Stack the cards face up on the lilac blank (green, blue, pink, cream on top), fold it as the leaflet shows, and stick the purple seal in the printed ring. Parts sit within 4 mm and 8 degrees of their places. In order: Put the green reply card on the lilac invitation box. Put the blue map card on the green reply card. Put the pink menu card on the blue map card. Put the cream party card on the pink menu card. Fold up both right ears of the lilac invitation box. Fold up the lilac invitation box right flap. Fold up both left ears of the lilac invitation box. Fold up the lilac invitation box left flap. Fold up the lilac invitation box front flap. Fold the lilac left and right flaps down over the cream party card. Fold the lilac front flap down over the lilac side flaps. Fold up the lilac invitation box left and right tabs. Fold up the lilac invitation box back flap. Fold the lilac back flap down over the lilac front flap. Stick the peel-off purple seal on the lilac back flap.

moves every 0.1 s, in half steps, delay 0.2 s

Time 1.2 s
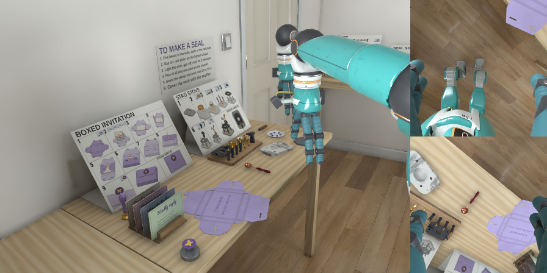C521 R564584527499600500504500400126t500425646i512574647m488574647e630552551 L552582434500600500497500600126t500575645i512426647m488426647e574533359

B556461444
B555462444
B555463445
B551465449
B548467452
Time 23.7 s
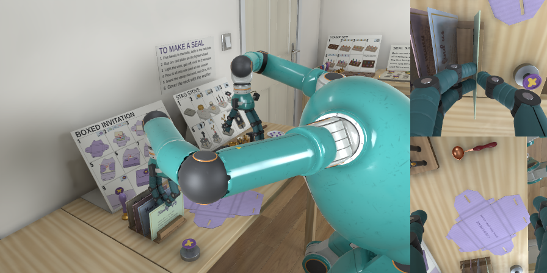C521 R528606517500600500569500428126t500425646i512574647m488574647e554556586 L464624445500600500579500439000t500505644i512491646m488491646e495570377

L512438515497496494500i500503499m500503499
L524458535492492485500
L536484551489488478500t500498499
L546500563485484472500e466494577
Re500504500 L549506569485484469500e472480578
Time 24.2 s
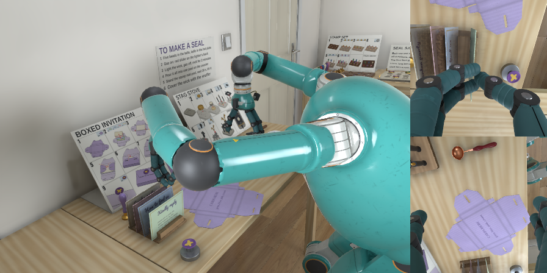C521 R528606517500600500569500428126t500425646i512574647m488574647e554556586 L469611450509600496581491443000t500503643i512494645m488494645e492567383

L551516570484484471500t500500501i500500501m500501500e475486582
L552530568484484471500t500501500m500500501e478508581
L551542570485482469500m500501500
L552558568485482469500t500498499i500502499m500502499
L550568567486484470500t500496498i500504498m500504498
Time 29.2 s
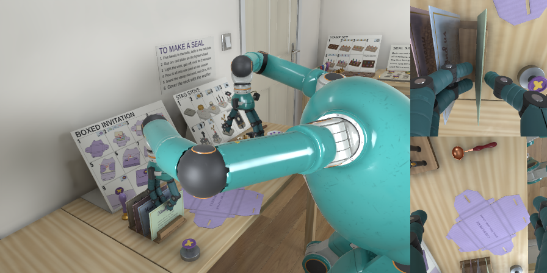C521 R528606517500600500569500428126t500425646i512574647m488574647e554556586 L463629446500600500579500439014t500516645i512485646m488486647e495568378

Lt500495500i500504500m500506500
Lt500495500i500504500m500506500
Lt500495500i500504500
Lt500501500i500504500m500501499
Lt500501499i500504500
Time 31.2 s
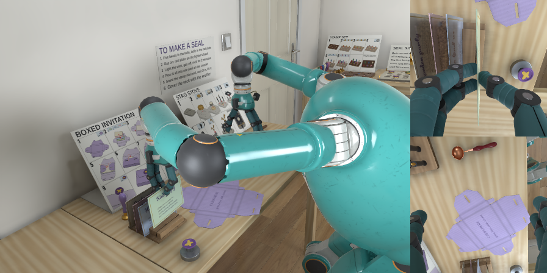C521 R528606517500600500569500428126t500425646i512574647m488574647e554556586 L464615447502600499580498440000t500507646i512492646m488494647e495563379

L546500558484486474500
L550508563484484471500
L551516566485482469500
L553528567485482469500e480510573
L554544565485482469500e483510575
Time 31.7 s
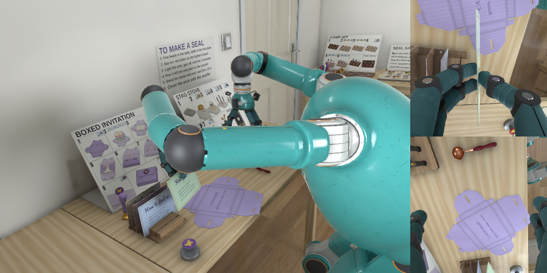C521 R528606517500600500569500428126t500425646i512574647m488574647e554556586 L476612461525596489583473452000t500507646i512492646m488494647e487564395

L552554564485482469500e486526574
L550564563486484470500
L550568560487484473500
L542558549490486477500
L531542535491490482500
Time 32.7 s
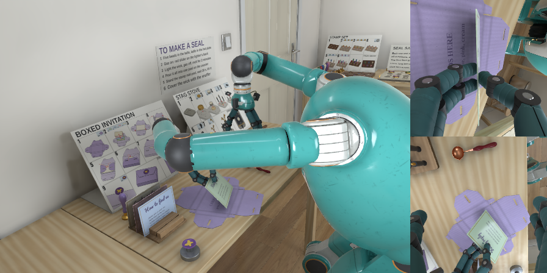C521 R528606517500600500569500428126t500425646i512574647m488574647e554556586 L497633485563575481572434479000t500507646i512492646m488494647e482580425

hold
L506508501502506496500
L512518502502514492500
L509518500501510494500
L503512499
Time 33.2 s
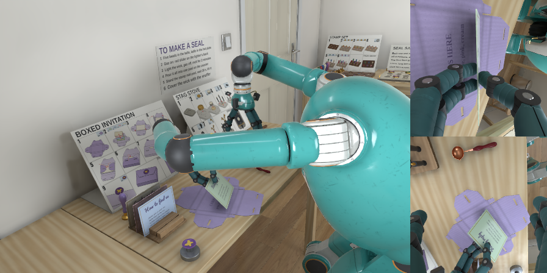C521 R528606517500600500569500428126t500425646i512574647m488574647e554556586 L498634485564574480570433476000t500507646i512492646m488494647e482580425

L495510502
L489514503
L486518504
L486520504
L486522504
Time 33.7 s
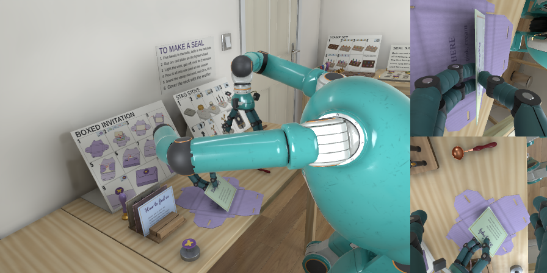C521 R528606517500600500569500428126t500425646i512574647m488574647e554556586 L497638485565573478568432474000t500507645i512492646m488493647e483583428

L487526502
L490524502
L494520503
Li500507497
Lt500496498i500505498m500505498
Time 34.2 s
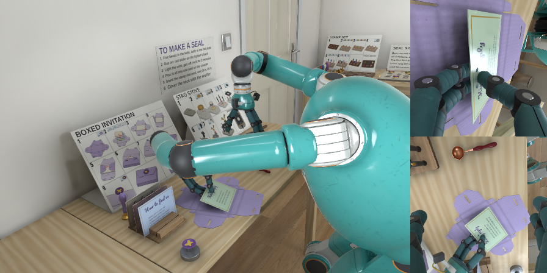C521 R528606517500600500569500428126t500425646i512574647m488574647e554556586 L494644486565573478568431474000t500507645i512491646m488493647e483587431

L498500499t500499499i500502499m500502499
Lt500501500i500499500m500499500
Lt500502500i500498500m500498500
Lt500503500i500497499m500497499
Lt500504500i500496499m500496499
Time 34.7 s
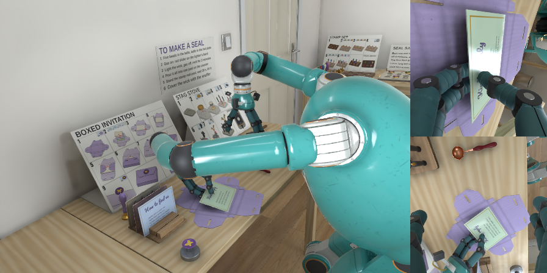C521 R528606517500600500569500428126t500425646i512574647m488574647e554556586 L493645486565573478568432474000t500508645i512489647m488491648e483588431

Lt500506500i500495500m500495499
Li500498501
Li500500501m500498500
L489500503
L476500508i500501500
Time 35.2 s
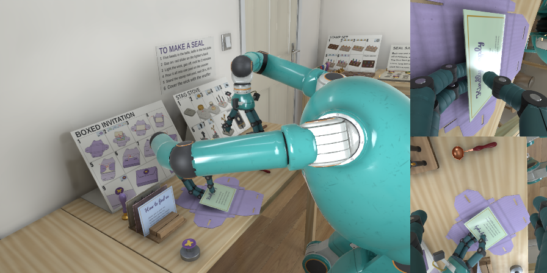C521 R528606517500600500569500428126t500425646i512574647m488574647e554556586 L493645486565573478568432474012t500515645i512485647m488486647e483588431

L465496511
L461490513t500501500i500499500
L475470509e501478523
L492446503e495456504
L499424497e494442490
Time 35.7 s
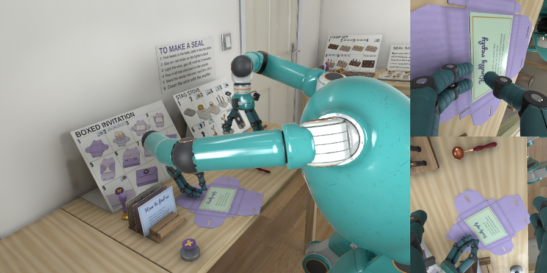C521 R528606517500600500569500428126t500425646i512574647m488574647e554556586 L486644489565573479568432474013t500515645i512485647m488486647e484587437

L500414496e495442488
L497422485503504506500
L494438469508508515500
L490462454511508522500
L488484446514510525500
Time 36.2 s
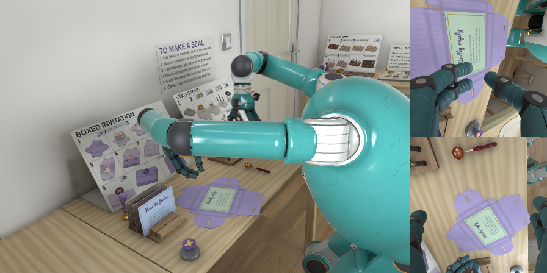C521 R528606517500600500569500428126t500425646i512574647m488574647e554556586 L485624486561576479570435471014t500516645i512485647m488486647e483574434

L486494441514512525500
L487494439515512528500
L488492437515512528500
L486494436515512528500
L486494436515512528500e527474410
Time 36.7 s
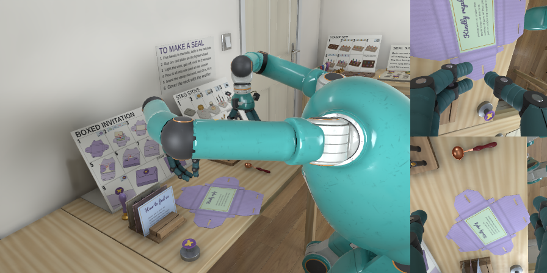C521 R528606517500600500569500428126t500425646i512574647m488574647e554556586 L481620471538591485580459456014t500516645i512485647m488486647e483565412

L488494437515512531500
L488494437515514531500
L488496442514512525500
L489496451509508521500
L494498465508506515500
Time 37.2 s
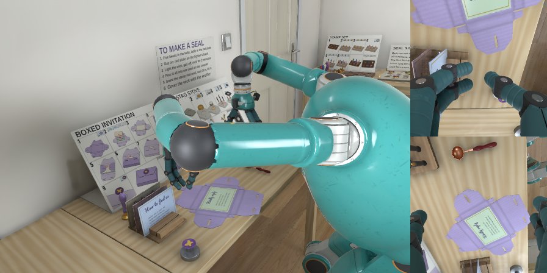C521 R528606517500600500569500428126t500425646i512574647m488574647e554556586 L477618454510599495581489443014t500516645i512485647m488486647e491559387

L498498483505504507500
L498500495501502503500
hold
hold
L474502507
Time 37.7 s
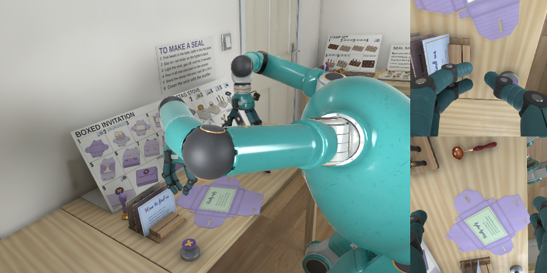C521 R528606517500600500569500428126t500425646i512574647m488574647e554556586 L475618448500600500579500439014t500516645i512485647m488486647e498558376

L444504511
L426508515
L423510518
L441514514
L460520508
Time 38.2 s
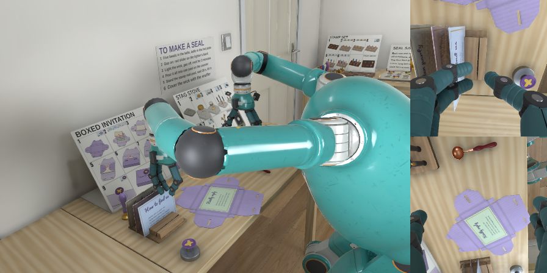C521 R528606517500600500569500428126t500425646i512574647m488574647e554556586 L461620451500600500579500439014t500516645i512485647m488486647e493561383

L479526505
L495530502
L503528499
L505522496
L505512496
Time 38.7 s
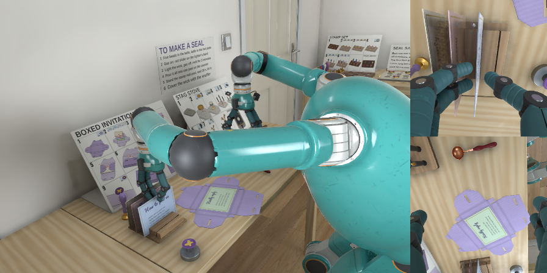C521 R528606517500600500569500428126t500425646i512574647m488574647e554556586 L456626452500600500579500439014t500516645i512485647m488486647e491564386

Li500499500m500499500
hold
Lt500496500i500504500m500504500
Li500504500m500505500
Lt500496500i500505500m500505500
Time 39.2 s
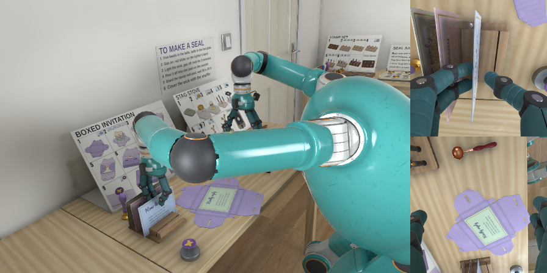C521 R528606517500600500569500428126t500425646i512574647m488574647e554556586 L456628452500600500579500439013t500516645i512486646m488486647e491565385

Lt500496500i500505500m500505500
Lt500496500i500505500m500505500
Lt500496500i500505500m500505500
Lt500498500
Lt500497499i500502499m500502499
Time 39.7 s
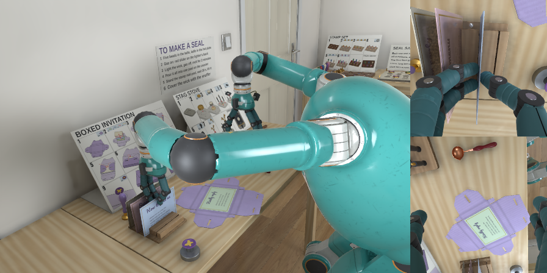C521 R528606517500600500569500428126t500425646i512574647m488574647e554556586 L456628452500600500579500439000t500510645i512493647m488493647e491565385

Lt500494497i500504498m500504498
hold
Lt500493497i500505498m500506498
L500498500
L500486500
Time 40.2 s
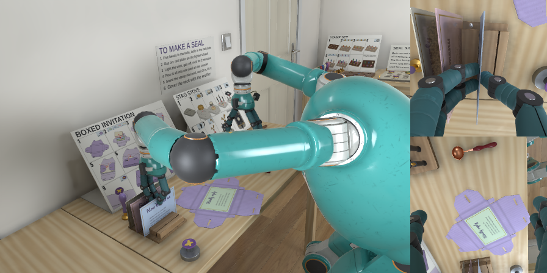C521 R528606517500600500569500428126t500425646i512574647m488574647e554556586 L456628452500600500579500439000t500509645i512494647m488494647e491565385

L500472500
L498460499
L500452500
L506440506498498495500
L515436515496494491500
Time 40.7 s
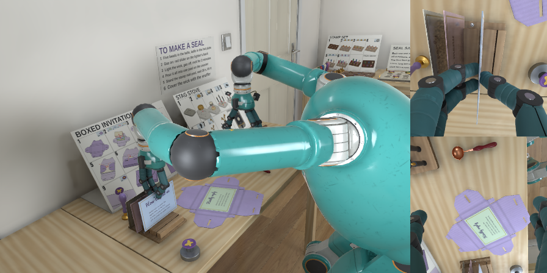C521 R528606517500600500569500428126t500425646i512574647m488574647e554556586 L456621451500600500579500439000t500509645i512494647m488494647e491563385

L530456529492492485500
L545484539489488478500e482488551
L555500550486486475500e480494559
L561506555484484471500
L563518556483482468500
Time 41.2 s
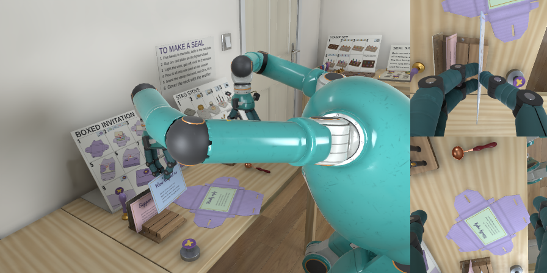C521 R528606517500600500569500428126t500425646i512574647m488574647e554556586 L464611458514599494583485446000t500509645i512494647m488495647e489559393

L563530556485482469500
L564544554485484469500
L564556554485484469500
L564566554485482469500
L560568550486484470500
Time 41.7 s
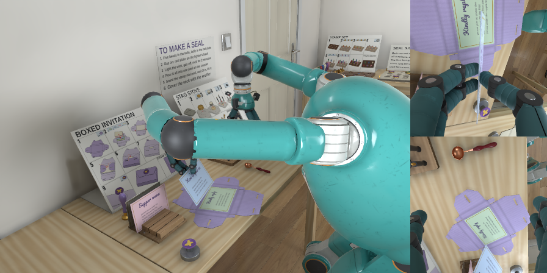C521 R528606517500600500569500428126t500425646i512574647m488574647e554556586 L483618474543589484581454464000t500509645i512494647m488495647e484564411

L548558541490488477500e499542545
L536542530493490483500
L518522517
L505508503499498497500
L500500500
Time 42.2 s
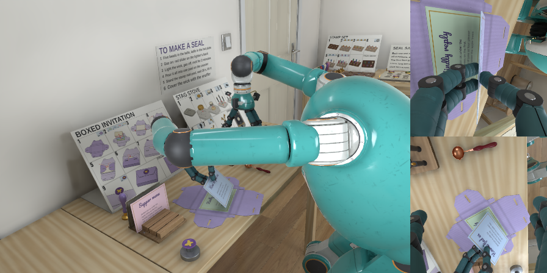C521 R528606517500600500569500428126t500425646i512574647m488574647e554556586 L496632485563575481572434479000t500509645i512494647m488495647e482577425

hold
hold
L505508503500504504500
L508514506499510506500
L504514505
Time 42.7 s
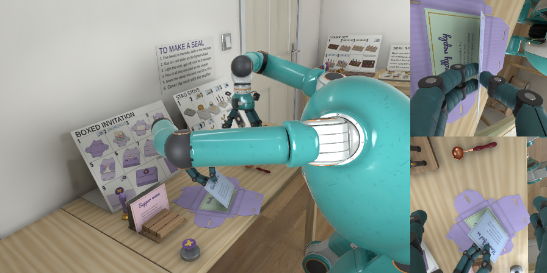C521 R528606517500600500569500428126t500425646i512574647m488574647e554556586 L496633485563575482572434479000t500509645i512494647m488495647e482578425

L499510502
L495512502
L489516503
L486518504
L486522504
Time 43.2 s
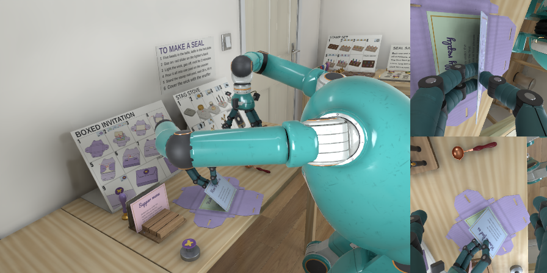C521 R528606517500600500569500428126t500425646i512574647m488574647e554556586 L496637486561576479573436476000t500508645i512494647m488494647e482579428

L486524504
L489526503
L492524503
L495520502m500507497
hold
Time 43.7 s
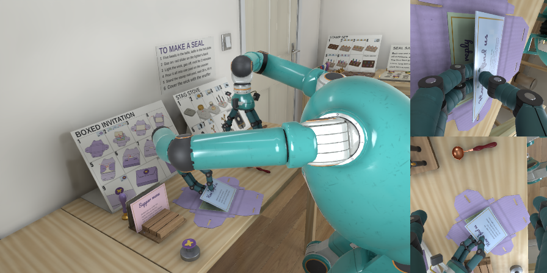C521 R528606517500600500569500428126t500425646i512574647m488574647e554556586 L493643487561576479573435476000t500508645i512494647m488494648e483583430

L500504500t500496498i500504498m500506497
Lt500499499i500502499m500502499
Lt500501500i500499500m500499500
Lt500502500i500498500m500498500
Lt500503501i500497500m500497500
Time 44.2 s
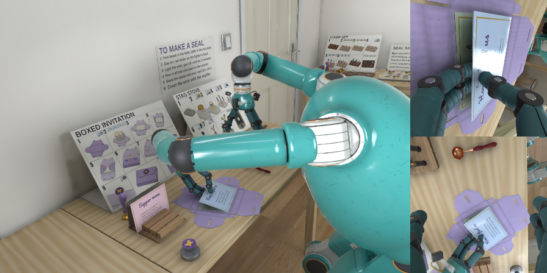C521 R528606517500600500569500428126t500425646i512574647m488574647e554556586 L493645487561576479573435476000t500509645i512493647m488493648e483584431

Lt500505500i500496499m500496499
Lt500506500i500495499m500494499
Lt500503500
Lm500497499
hold
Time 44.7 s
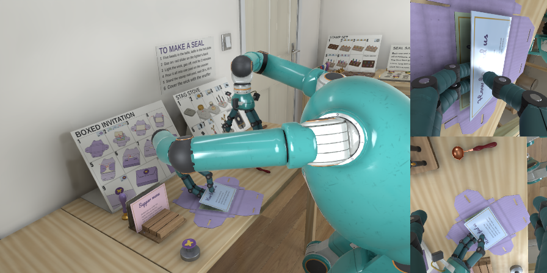C521 R528606517500600500569500428126t500425646i512574647m488574647e554556586 L493645487561577479573436476011t500515645i512487647m488487647e483584431

L497500501
L487500502m500501500
L476498508
L465496511
L461490513t500501500i500499500m500499500
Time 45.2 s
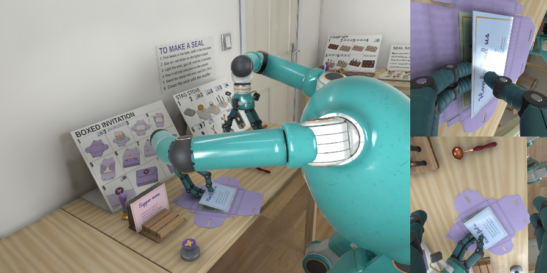C521 R528606517500600500569500428126t500425646i512574647m488574647e554556586 L491645487561577479573436476012t500515645i512486646m488486646e483584432

L476470508
L492448503e496466503
L498426499
L499416497
L496422486503504506500e496448478
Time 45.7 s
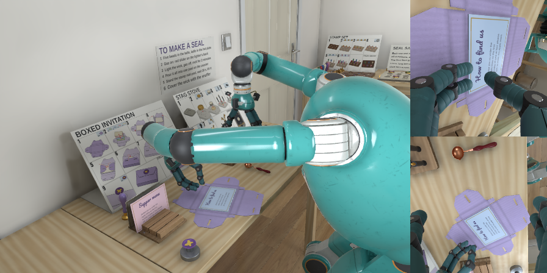C521 R528606517500600500569500428126t500425646i512574647m488574647e554556586 L484637489561577479573436476014t500516645i512485647m488485646e484581437

L492440473507508513500e497436462
L485462460510510519500
L481482451513512523500
L479494446514514525500
L477494445516514526500
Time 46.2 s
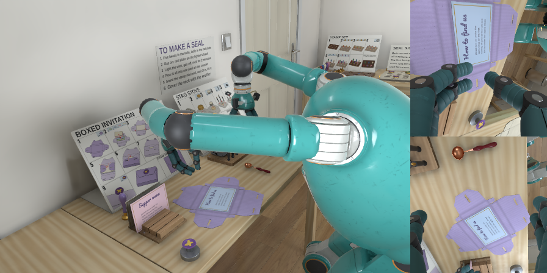C521 R528606517500600500569500428126t500425646i512574647m488574647e554556586 L482621483550584480578446468014t500516645i512485647m488485646e483566428

L478494443516514526500
L479494441516514526500
L478494443515514528500e522476416
L478496443516514526500e525482418
L478494443516514526500e527496419
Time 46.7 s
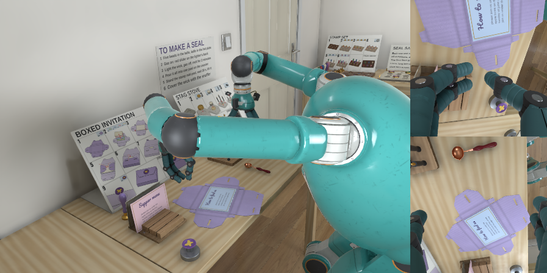C521 R528606517500600500569500428126t500425646i512574647m488574647e554556586 L475619467525596489583473451014t500516645i512485647m488485646e485561406

L480494449514514525500
L484498458510512519500
L489498469507508513500
L493498483503504508500
L497500494501500503500
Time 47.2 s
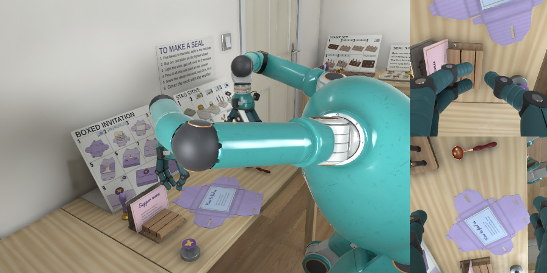C521 R528606517500600500569500428126t500425646i512574647m488574647e554556586 L469618454502600499580498439014t500516645i512485647m488485646e493558385

hold
L499500502
L496500503
L474502507
L447506510
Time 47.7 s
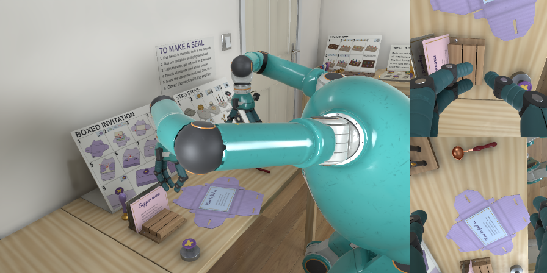C521 R528606517500600500569500428126t500425646i512574647m488574647e554556586 L469618453500600500579500439014t500516645i512485647m488485646e494558382

L428508516
L425508517
L441512514
L460520508
L479528505
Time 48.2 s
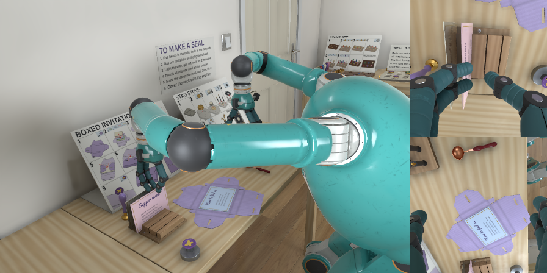C521 R528606517500600500569500428126t500425646i512574647m488574647e554556586 L453620456500600500579500439014t500516645i512485647m488485646e490561390

L493532501e496508503
L501528498e500502496
L506520497
L506514497
hold
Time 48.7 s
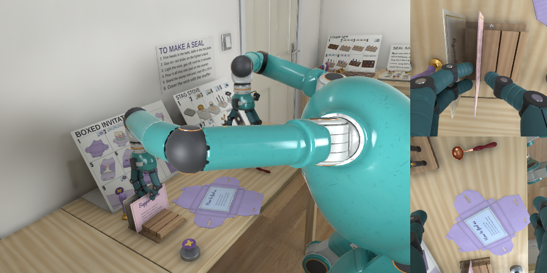C521 R528606517500600500569500428126t500425646i512574647m488574647e554556586 L449626457499600500579501439014t500516645i512485646m488485646e488564393

Lm500499501
Lt500496501i500503501m500503501
Lt500495500i500504500m500504500
Lt500495500i500504500m500505500
Lt500494500i500505500m500505500
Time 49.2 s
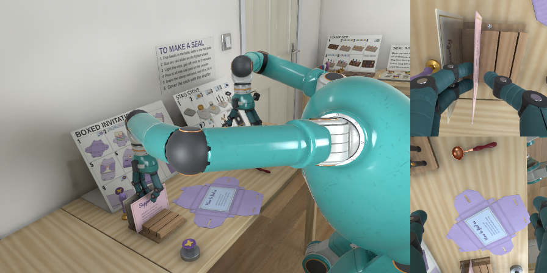C521 R528606517500600500569500428126t500425646i512574647m488574647e554556586 L450628457500600500579500439010t500514646i512487647m488487647e488564392

L500500500t500495500i500505500m500505500
Lt500495500i500505500m500505500
Lt500498499i500501499m500502499
Lt500495497i500503498m500503498
Lt500493496i500504497m500504497
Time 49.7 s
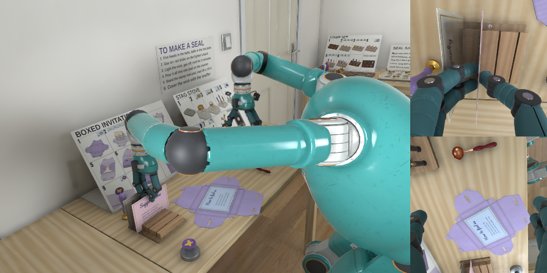C521 R528606517500600500569500428126t500425646i512574647m488574647e554556586 L450628457500600500579500439000t500508646i512493647m488493647e488564392

Lt500494497i500504498
Lt500494497i500505498m500505498
L500498500
L500488500
L500476500
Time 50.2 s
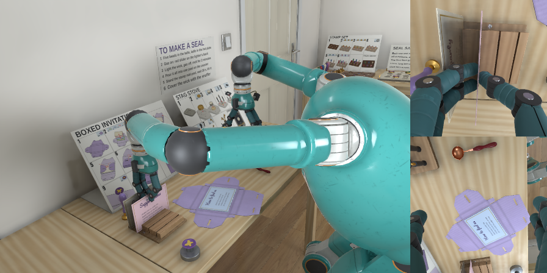C521 R528606517500600500569500428126t500425646i512574647m488574647e554556586 L450628457500600500579500439000t500507645i512493646m488493646e488564392

L500466500
L500460500
L502448501499498497500
L507440504
L524450515496496491500
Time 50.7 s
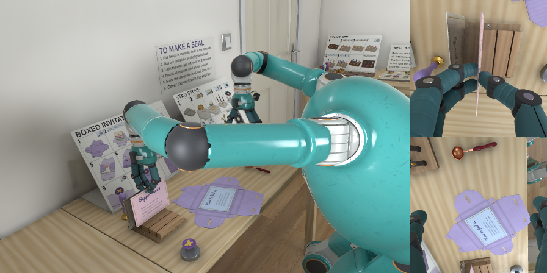C521 R528606517500600500569500428126t500425646i512574647m488574647e554556586 L450618457500600500580500439000t500507645i512493646m488493646e489561393

L539468525491492484500
L552488534489488478500
L563498540486486475500e489494546
L568508543485484472500
L567514544485484472500
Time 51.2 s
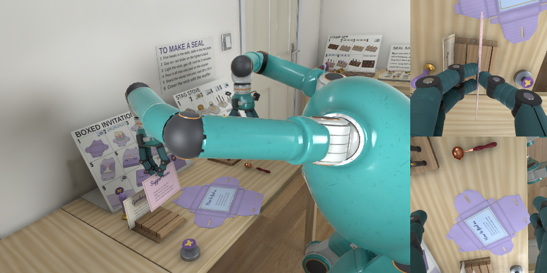C521 R528606517500600500569500428126t500425646i512574647m488574647e554556586 L460611463514599494583485446000t500507645i512493646m488493646e487558399

L568526543485484472500
L566536542485484472500
L568548543486484470500
L566556542487486473500
L565560539489486474500e494540542
